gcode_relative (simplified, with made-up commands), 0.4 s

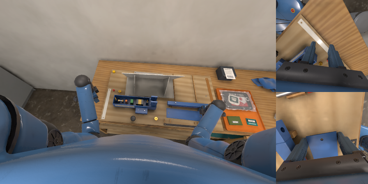R 387 -458 824, 0 0 -100, -100 3 0, 83. L 407 336 957, 0 0 -100, 77 63 0, 36. Base. Camera 92 7 1712, 46 4 -89, 9 -100 0

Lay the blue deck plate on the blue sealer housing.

T1 G91 G1 X0.3 Y0.0 Z-0.1 A0.0 B0.0 C0.0 S69.8
